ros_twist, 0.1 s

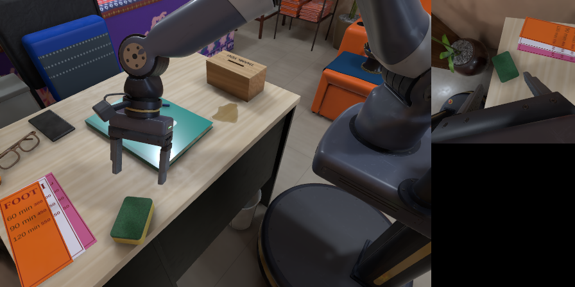R 395 503 869, -19 44 -88, 89 46 4, 88. Camera 69 631 1273, 47 -51 -72, -75 -66 -1

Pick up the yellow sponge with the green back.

twist: {linear: {x: 0.000, y: 0.056, z: -0.073}, angular: {x: -0.07, y: -0.13, z: 0.19}}
gripper: {position: 0.088}
